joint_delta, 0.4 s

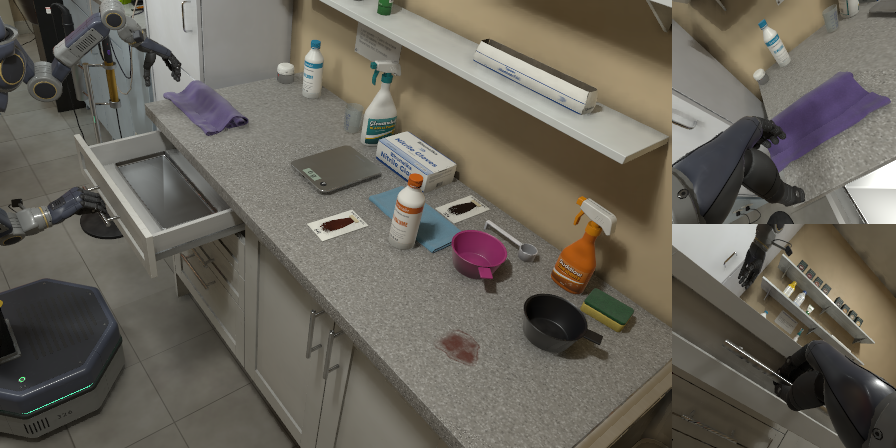R joints -36 -42 -13 76 -134 -74 149, 251 -163 791, 82 1 -57, 57 1 82, 0, tips 15 40 123, 23 48 123, 5 46 122, -13 47 121, -29 55 110. L joints -2 37 -17 95 2 -94 21, 560 89 1009, 0 -7 -100, -100 -1 0, 79, tips 15 0 125, 21 -94 126, 4 -94 126, -13 -94 122, -28 -95 107. Torso joints 639. Base. Camera -45 -1511 1797, 52 59 -62, 80 -59 10

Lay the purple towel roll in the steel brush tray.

R529459428465486415510501t504532483i497489494m500498498r501497498l501495498 L433645500222502619545501t500500500i500500500m500500500r500501500l499500500 T501 B500500500
